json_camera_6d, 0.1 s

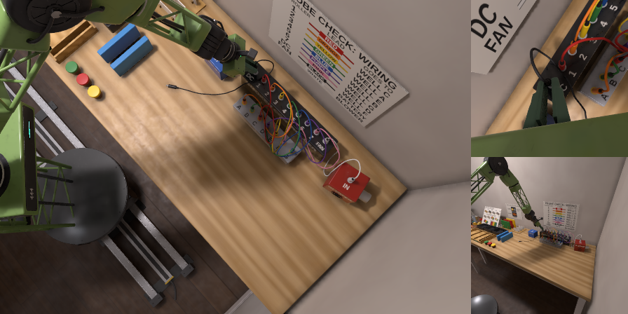R 65 -283 1140, 61 15 78, -3 99 -16, 10. Camera 1188, -3 -17 -99
{"arm": {"position": [0.065, -0.283, 1.140], "rotation": [0.792, -0.077, -0.606, -0.031, 0.986, -0.165], "gripper": 0.010}}

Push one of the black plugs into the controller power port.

{"arm": {"position": [0.065, -0.283, 1.141], "rotation": [0.788, -0.078, -0.611, -0.030, 0.986, -0.164], "gripper": 0.000}}
